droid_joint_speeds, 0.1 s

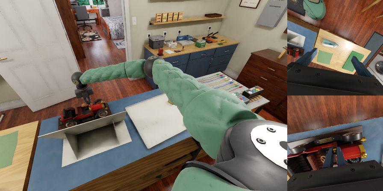R joints 79 23 -98 71 -96 75 56, 923 -75 123, 0 0 -100, -12 -99 0, 12. L joints 36 113 -17 114 116 -101 16, 470 650 655, 0 0 -100, 0 100 0, 110. Torso joints 881. Base. Head -34 41. Camera 133 -41 788, 62 -42 -66, -56 -83 1

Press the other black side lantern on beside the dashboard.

[0.00, 0.00, 0.00, 0.01, 0.00, 0.00, 0.01, 1.00, 0.01, 0.00, -0.01, 0.01, 0.00, 0.00, 0.00, 0.00, 0.001, 0.000, 0.000, 0.00, 0.00, 0.00]
